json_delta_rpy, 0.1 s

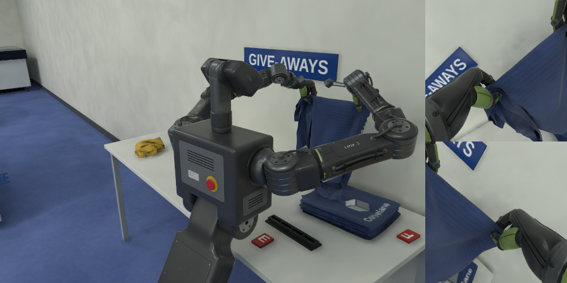R 631 -148 470, 39 7 -92, 90 17 39, 0, tips 20 48 120, 23 63 126, 5 61 125, -12 55 122, -28 56 110. L 630 80 467, 38 -8 -92, -91 16 -38, 1, tips 19 -46 121, 20 -64 127, 5 -60 126, -13 -53 122, -28 -55 109. Base. Camera -666 -729 828, 63 70 -34, 74 -68 -3

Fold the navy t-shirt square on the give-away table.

{"right": {"position": {"x": -3.5, "y": -6.5, "z": 4.5}, "rotation": {"roll": 0.2, "pitch": -0.2, "yaw": -0.2}}, "left": {"position": {"x": -3.2, "y": -6.3, "z": 4.7}, "rotation": {"roll": 0.0, "pitch": -0.2, "yaw": -0.1}, "grip": 0.00}}
